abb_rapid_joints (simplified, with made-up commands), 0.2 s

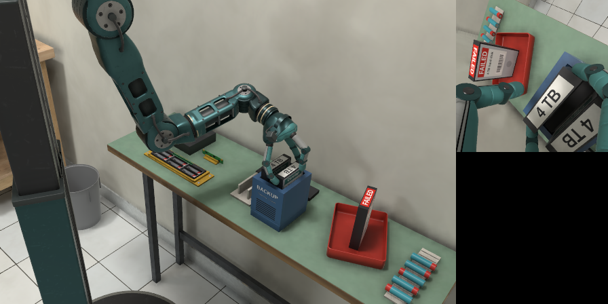R joints -11 11 93 -73 -77 -108, 527 -100 184, 29 -53 -80, -37 71 -60, 82, tips 0 -20 146, 56 32 152, -55 32 153. Torso joints 787. Base. Camera -1 -1007 927, 28 78 -56, 95 -32 3
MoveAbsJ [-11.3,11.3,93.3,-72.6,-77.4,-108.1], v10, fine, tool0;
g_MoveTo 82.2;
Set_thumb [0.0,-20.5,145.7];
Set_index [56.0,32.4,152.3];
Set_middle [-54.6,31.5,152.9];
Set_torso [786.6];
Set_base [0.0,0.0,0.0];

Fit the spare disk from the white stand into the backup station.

MoveAbsJ [-11.3,11.0,90.0,-72.7,-76.6,-105.3], v80, fine, tool0;
g_MoveTo 67.2;
Set_thumb [0.0,-20.4,145.9];
Set_index [2.5,1.6,136.6];
Set_middle [-1.9,1.3,136.8];
Set_torso [785.7];
Set_base [-0.2,0.0,0.0];
